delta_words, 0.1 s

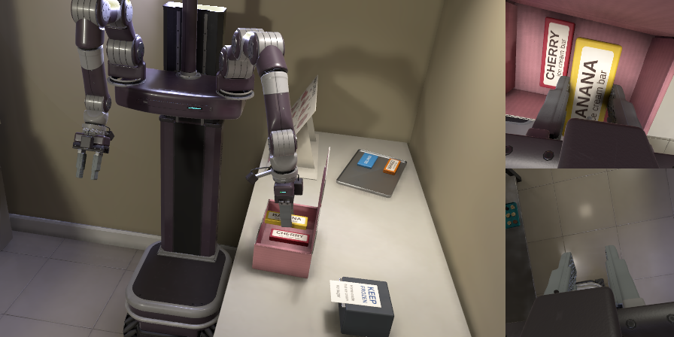R -441 763 1340, -7 87 -49, -99 0 14, 35. L 154 750 1160, 16 99 0, -16 2 -99, 44. Base. Camera 1667, 4 46 89, 100 -8 0

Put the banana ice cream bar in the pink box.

R right 0 tipaway 0 L right 1 down 29 near 20 tipnear 2 cw 1 tipright 1 close 5 B500500500
